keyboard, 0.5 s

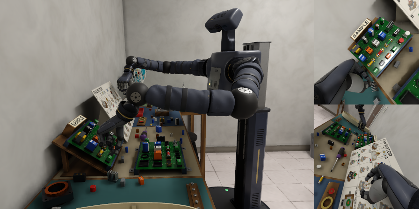R -188 208 1270, 0 100 0, -36 0 -93, 16, tips 15 25 124, 15 68 125, 6 44 74, -10 40 66, -21 39 60. L -157 301 667, 0 100 -3, 96 -1 -27, 0, tips 15 -39 125, 17 -52 126, 6 -44 74, -10 -40 66, -21 -39 60. Base. Camera 401, -1 21 98, 100 3 0

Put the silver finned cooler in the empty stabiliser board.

R> x1 L> a6 f41 s25 i2 e11 z25 thumb 0 22 0 index -2 -23 0
